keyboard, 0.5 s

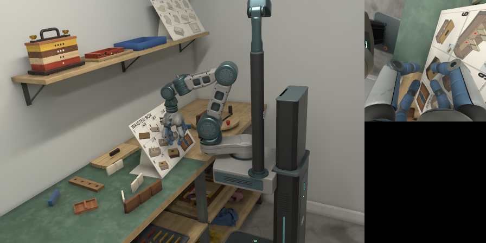R -94 680 1554, 2 100 4, -58 -3 82, 39, tips 0 -29 158, 29 0 158, 0 29 158, -29 0 158. Base. Camera 817, -3 35 94, 100 9 0

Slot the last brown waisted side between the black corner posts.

> a65 r1 s120 k1 q25
